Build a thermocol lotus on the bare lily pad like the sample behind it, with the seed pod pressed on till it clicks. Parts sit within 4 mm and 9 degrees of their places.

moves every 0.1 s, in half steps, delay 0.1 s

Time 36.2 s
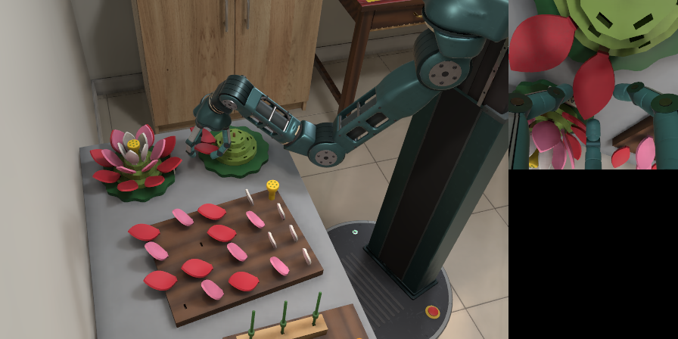C547 R473740494471595486534496406051t500465653i530517653m473516653e551719479

R502504499
hold
hold
R503504501497500503500
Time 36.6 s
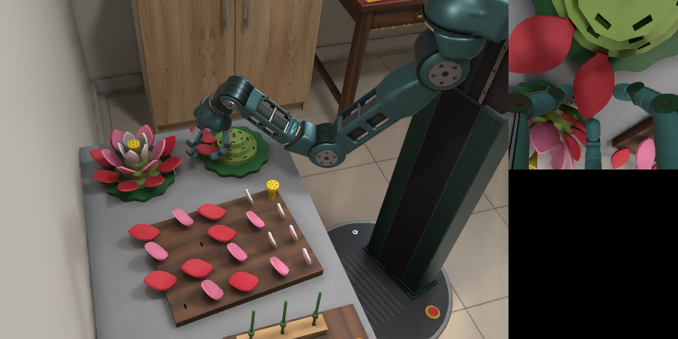C547 R473741494471595486534497406051t500465653i530517653m473516653e552719479

R503508501494500506500
R503510501496500506500
R500508500
R500506500
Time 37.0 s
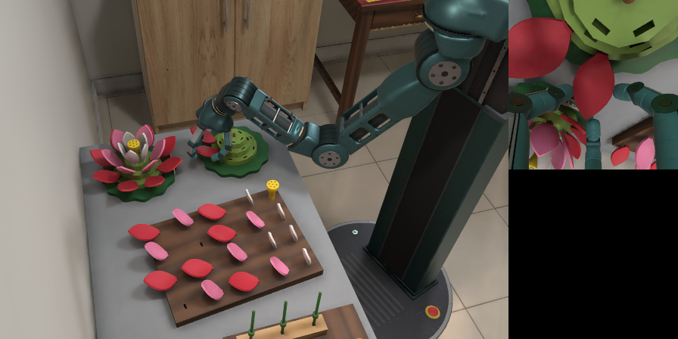C547 R473743494468593483534495406051t500465653i530517653m473516653e554721479

hold
hold
hold
R500500500t500501500i499499500
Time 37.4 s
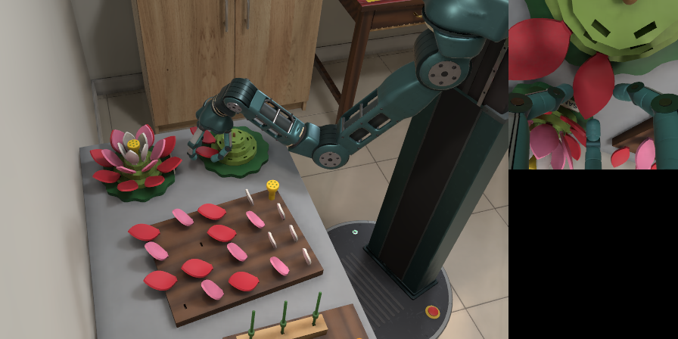C547 R473743494468593483534495406051t500465653i530517653m473516653e554721479

Rt500501500i499500500
Rt500499500i501501500m499501500
R500494500t500498500i502501500m498501500
R500484500t500497500i502501500m497502500
